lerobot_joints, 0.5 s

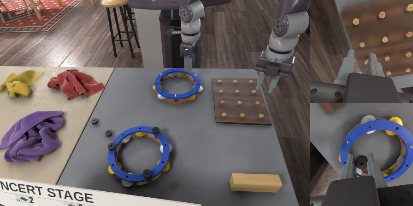R joints -47 39 38 95 -4 7 -23, 288 53 101, 0 -1 -100, 96 -29 1, 24. L joints 19 49 23 95 0 13 -44, 417 315 106, 0 0 -100, -41 -91 0, 28. Torso joints 802. Base. Camera 976 57 592, -68 -17 -71, -14 98 -10
{"right_j1.pos": -47.1, "right_j2.pos": 39.2, "right_j3.pos": 38.2, "right_j4.pos": 95.4, "right_j5.pos": -3.8, "right_j6.pos": 7.3, "right_j7.pos": -22.5, "right_grip.pos": 26, "left_j1.pos": 19.3, "left_j2.pos": 48.8, "left_j3.pos": 23.1, "left_j4.pos": 94.9, "left_j5.pos": 0.2, "left_j6.pos": 13.0, "left_j7.pos": -43.9, "left_grip.pos": 30, "t1.pos": 801.9, "forward.pos": 0.0, "left.pos": 0.0, "turn_left.pos": 0.0}

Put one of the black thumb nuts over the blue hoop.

{"right_j1.pos": -52.5, "right_j2.pos": 42.1, "right_j3.pos": 37.7, "right_j4.pos": 92.7, "right_j5.pos": 1.2, "right_j6.pos": 7.5, "right_j7.pos": -32.6, "right_grip.pos": 14, "left_j1.pos": 19.3, "left_j2.pos": 48.8, "left_j3.pos": 23.1, "left_j4.pos": 94.9, "left_j5.pos": 0.2, "left_j6.pos": 13.0, "left_j7.pos": -43.9, "left_grip.pos": 30, "t1.pos": 801.9, "forward.pos": 0.0, "left.pos": 0.0, "turn_left.pos": 0.0}
